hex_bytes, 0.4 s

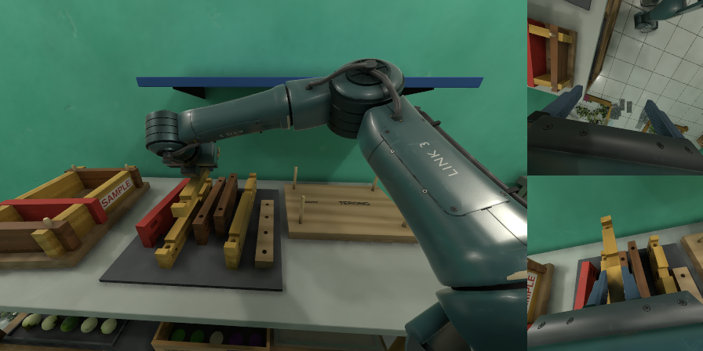R -163 219 464, -1 65 76, 100 1 1, 23. L -534 84 86, 1 100 0, 6 0 -100, 110. Base. Camera 1240, 0 47 88, 100 0 0

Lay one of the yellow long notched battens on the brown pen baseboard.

889D2C89B9328106F5FFF800800800800800800000800800800
